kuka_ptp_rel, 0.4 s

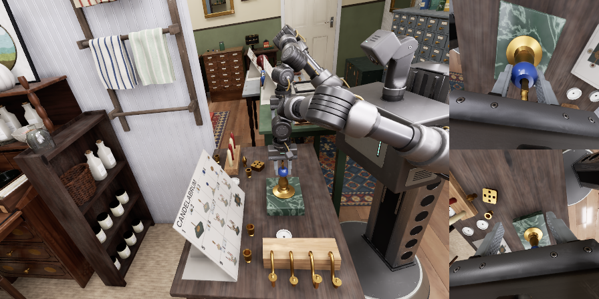R joints 152 41 -115 138 -67 44 120, 340 -260 282, 0 0 -100, -91 42 0, 76. L joints 122 -11 -107 96 -63 28 91, 427 -73 153, 0 0 -100, 95 -32 0, 40. Torso joints 580. Base. Camera 728 692 780, -9 -85 -51, -97 19 -15

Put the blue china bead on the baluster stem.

L: PTP_REL {A1 -0.01, A2 -0.02, A3 -0.01, A4 -0.05, A5 -0.02, A6 0.03, A7 -0.03}
L: GRIP(55.9)
